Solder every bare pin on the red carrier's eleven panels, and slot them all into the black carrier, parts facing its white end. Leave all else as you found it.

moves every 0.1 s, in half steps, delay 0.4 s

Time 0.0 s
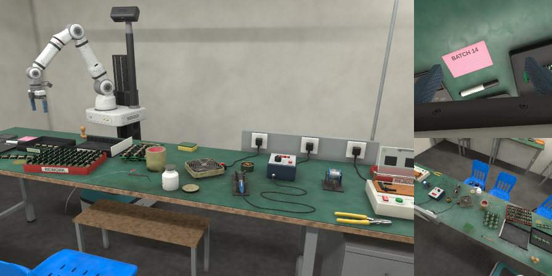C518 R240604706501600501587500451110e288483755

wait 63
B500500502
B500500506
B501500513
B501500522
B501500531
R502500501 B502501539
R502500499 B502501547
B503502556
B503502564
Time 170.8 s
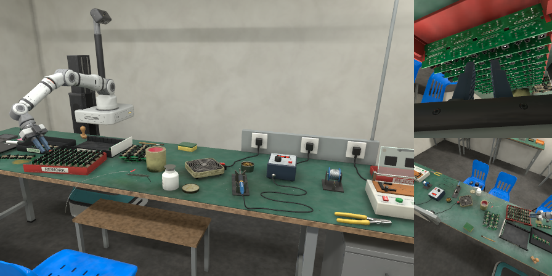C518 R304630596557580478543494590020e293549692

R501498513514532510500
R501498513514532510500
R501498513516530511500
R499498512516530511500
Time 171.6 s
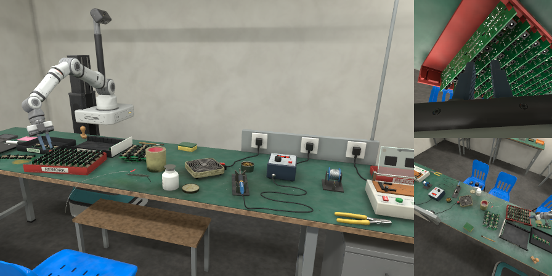C518 R304629600532592477580487559020e301534696

R502498515516530511500
R500498515516532511500
R501498513516532511500
R500498515516532509500
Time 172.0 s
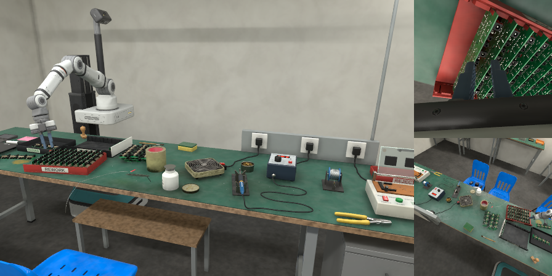C518 R304629603520596482592488537020e304531696

R500498515514530508500
R500496515514528510500
R503496513512526510500
R502498507507516504500
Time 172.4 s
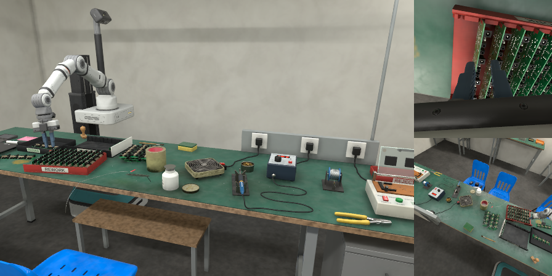C518 R304628606509599489599493513020e308531696

hold
hold
hold
hold
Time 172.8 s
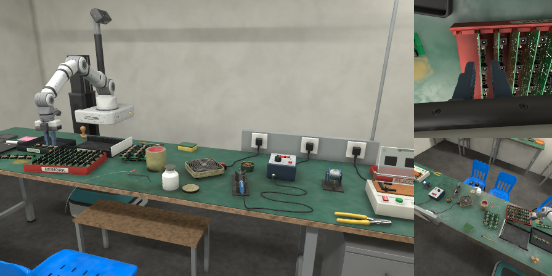C518 R304628609501600498600499492020e310532695

hold
hold
hold
hold
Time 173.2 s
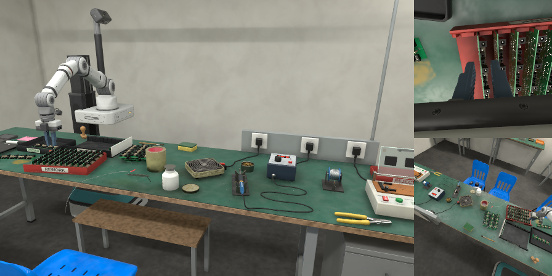C518 R304628609500600499599500489020e311532695

hold
hold
hold
hold
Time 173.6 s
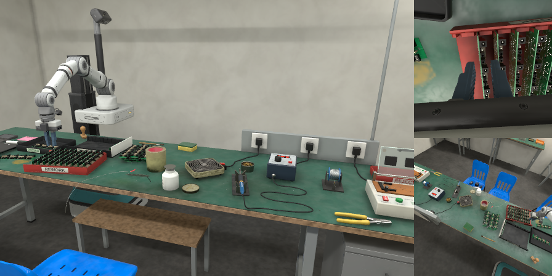C518 R304628609500600499599500489020e311532695

hold
hold
hold
hold
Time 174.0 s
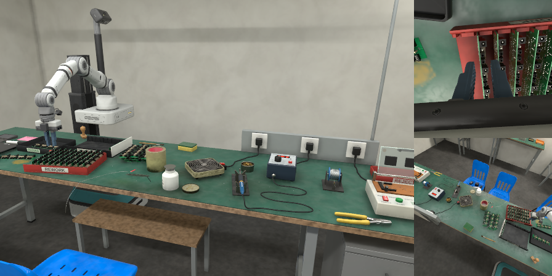C518 R304628609500600499599499489020e311532695

hold
hold
hold
R499520502502500501500
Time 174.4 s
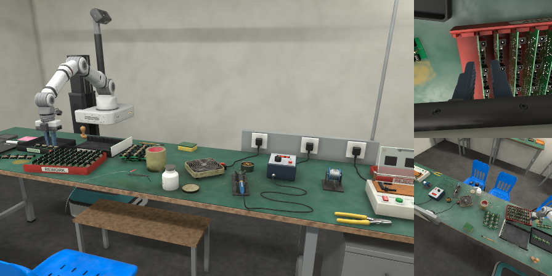C518 R304628609500600499599499489020e311532695

R498540501
R498546501
R499536502
R500520500
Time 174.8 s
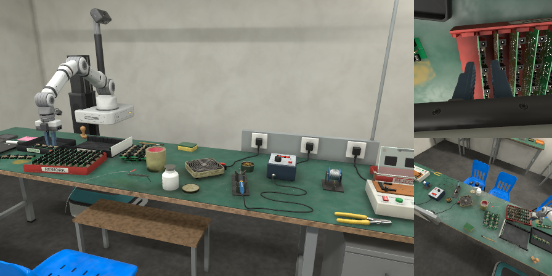C518 R304628609500600499599499489020e311532695

hold
R500502500
R499500502500500500480
hold
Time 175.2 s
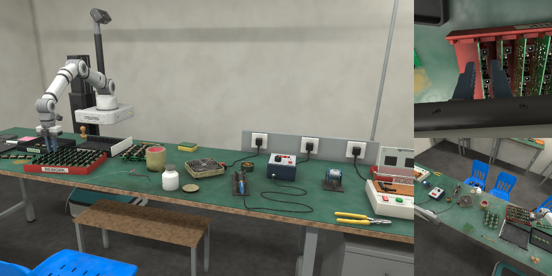C518 R304636610500600500599500489020e310536693

hold
hold
R502494499
R502472499
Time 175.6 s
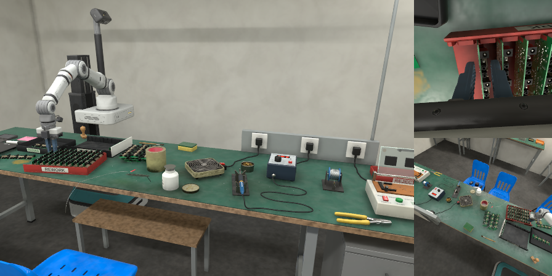C518 R304637610500600500599500489020e310537693

R502444501
R503426503
R505420505
R506414516500502500500
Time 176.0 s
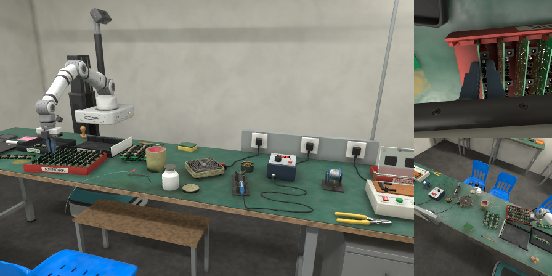C518 R303637610500600501599500489008e310537693

R511408528500506500500
R522416550500510500500
R528432570500512500500
R536456587500514500500
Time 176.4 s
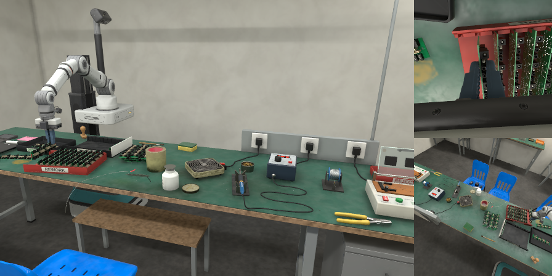C518 R304623610500600500599500489008e311530696

R540476596502516501500
R541488599502516501500
R540488596500516500500
R535490584501514498500
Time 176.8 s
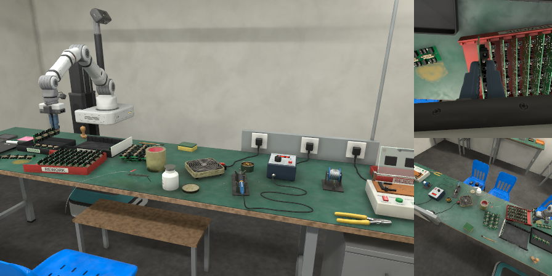C518 R308606620500600500599500483008e313513707

R526492563502510499500
R516496533502506501500
hold
hold
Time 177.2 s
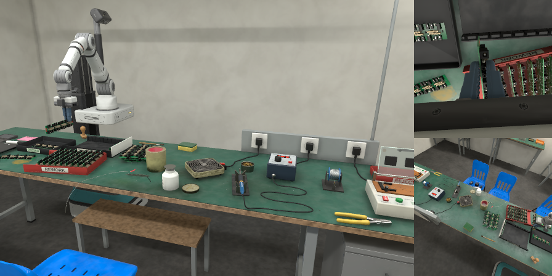C518 R316602641499600500596500471008e317497722

R498500499
hold
hold
hold
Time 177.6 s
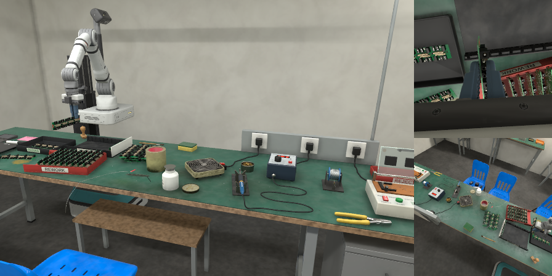C518 R320601650499600500594501466008e319493728

hold
hold
hold
hold
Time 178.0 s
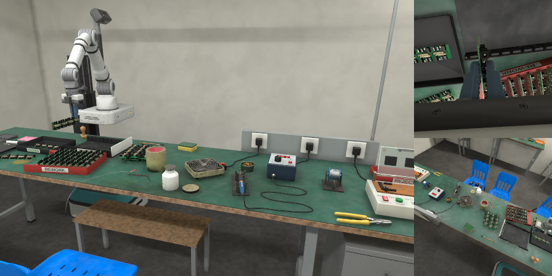C518 R320601650500600500594501466008e319493728

hold
B502500500
B504500500
B506500500
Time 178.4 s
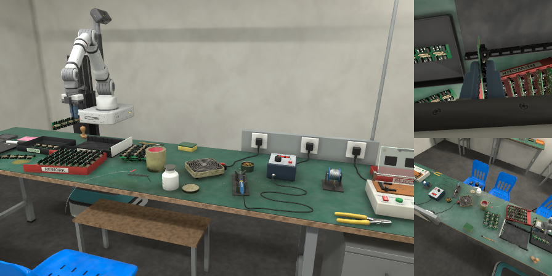C518 R320601650500600500594501466008e319493728

B509500500
B512500500
B514500500
B516500501
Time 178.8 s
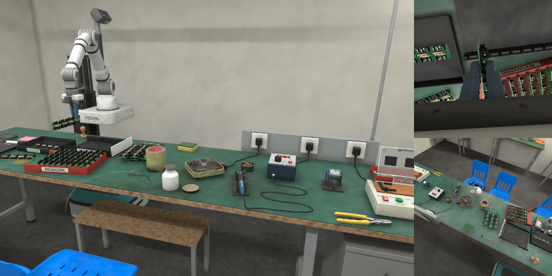C518 R321601650500600500594501466008e320493728

B519500501
B522500501
B524500501
B526500501
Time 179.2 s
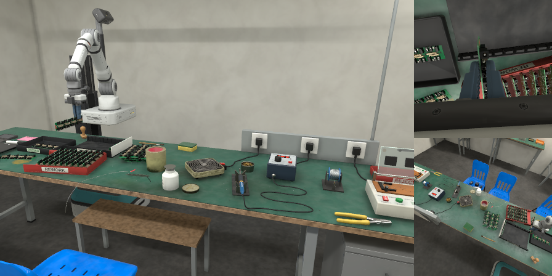C518 R325601648500600500594501466008e324493726

B529500502
B531500502
B533500502
B536500503
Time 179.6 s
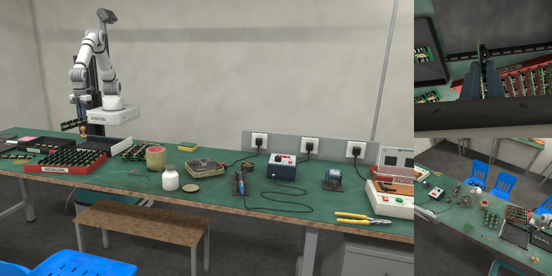C518 R334601645500600500594501466008e333493724

B538500503
B539500503
B541501504
B543501504
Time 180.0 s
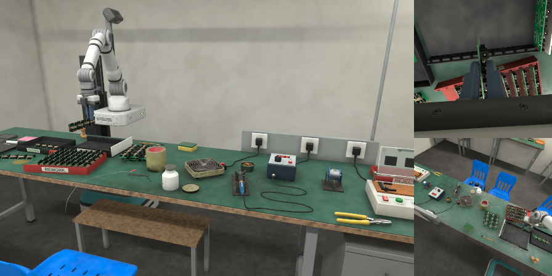C518 R346601641500600500594501466008e345493720

B545501503
B547500502
B548500502
B550501502
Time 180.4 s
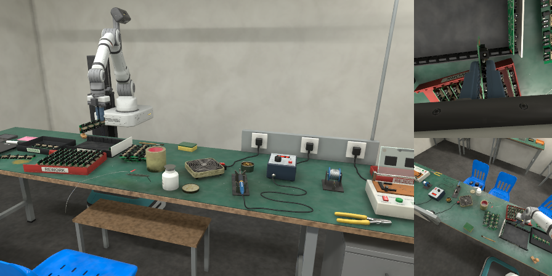C518 R362601636500600500594500467008e361493714

B551501503
B552500502
B554500501
B556500502
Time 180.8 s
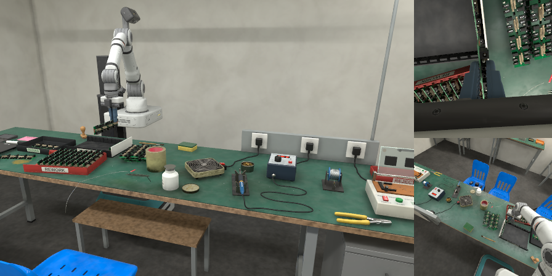C518 R382601630500600500594501467008e380493708

B556501502
B557501502
B558501501
B558501501
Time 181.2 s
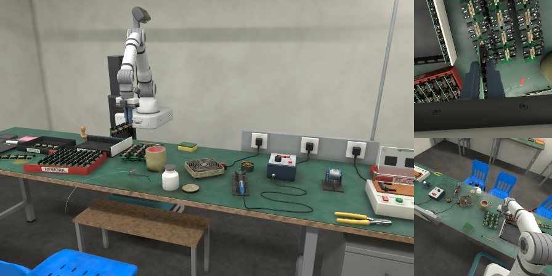C518 R404601623500600500595501467008e402493702

B559501501
B560501500
B560500499
B561500500
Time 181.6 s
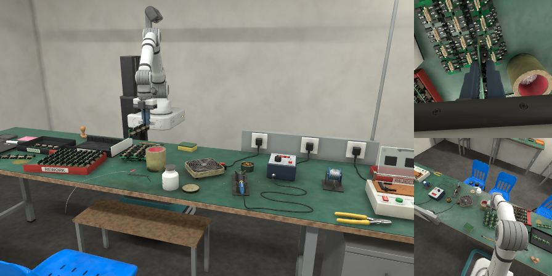C518 R428601616500600500595501468008e426493694

B561500500
B561500500
B561500501
B561500501
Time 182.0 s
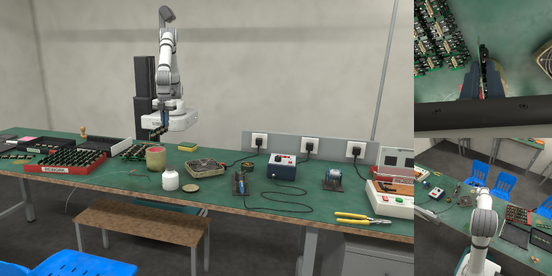C518 R453601609499600500595501468008e450493687

B560500502
B560501502
B560501502
B559501501
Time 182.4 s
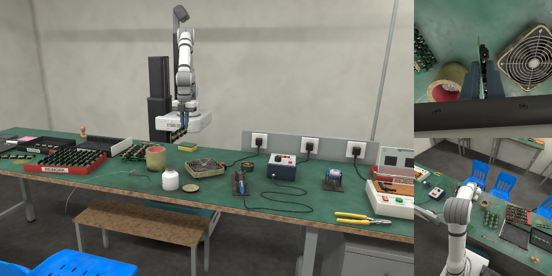C518 R478601601500600500595501468008e476493679

B558500500
B557501500
B557501500
B556500499
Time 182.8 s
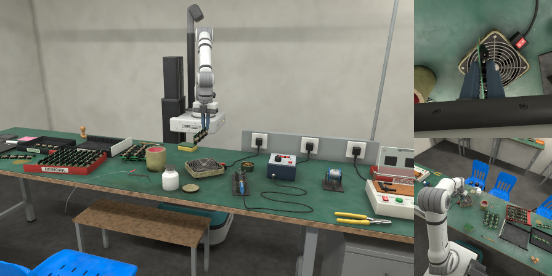C518 R504601594499600500595501469008e501493672

B554500499
B553500499
B553500500
B551500500
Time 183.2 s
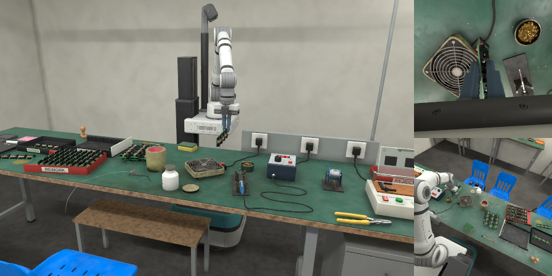C518 R528601587500600500595501470008e525493665

B549500500
B548500501
B546500501
B544500502
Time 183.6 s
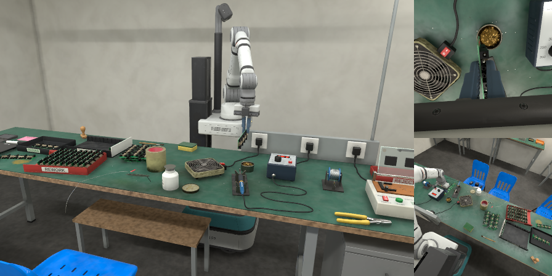C518 R550601580500600500595501470008e547493659

B543500502
B541500502
B539500502
B537501502
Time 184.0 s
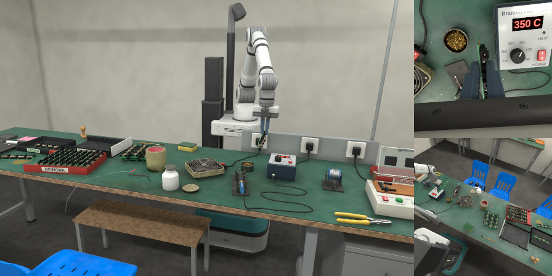C518 R570601575499600500595501470008e566493653

B535501502
B532501501
B530501500
B528501499
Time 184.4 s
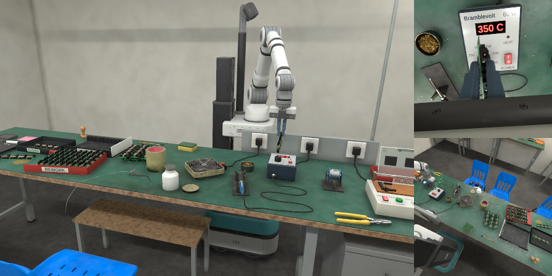C518 R587601570499600500595501470008e584493648

B526501498
B523501498
B521501498
B519501498
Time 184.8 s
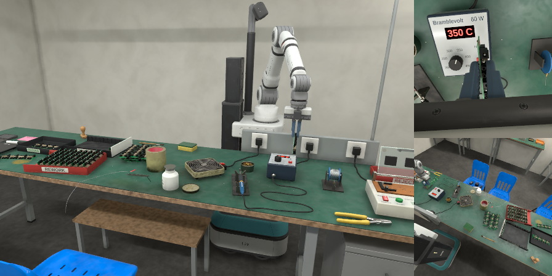C518 R602601566499600500596501471008e598493644

B516501498
B513501498
B511501498
B508501499
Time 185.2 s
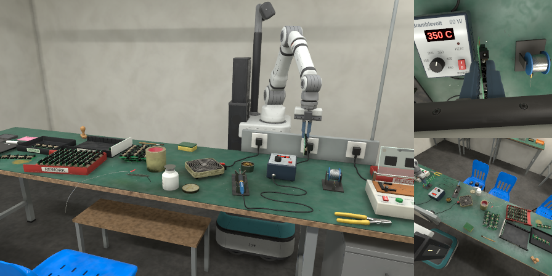C518 R612601563499600500596501471008e607493641

B506501499
hold
hold
hold
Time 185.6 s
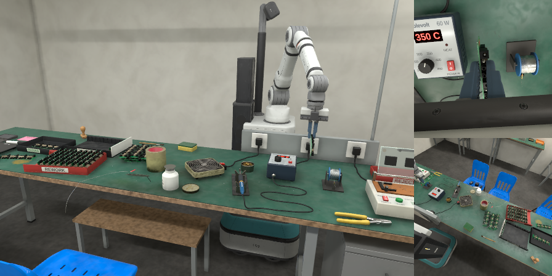C518 R618601561499600500596501471008e613493640

B500500500
hold
hold
hold
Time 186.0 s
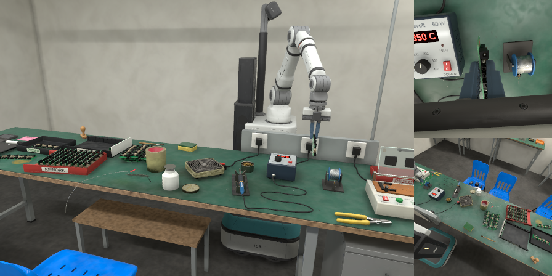C518 R619601561499600500596501471008e615493639

hold
hold
hold
hold
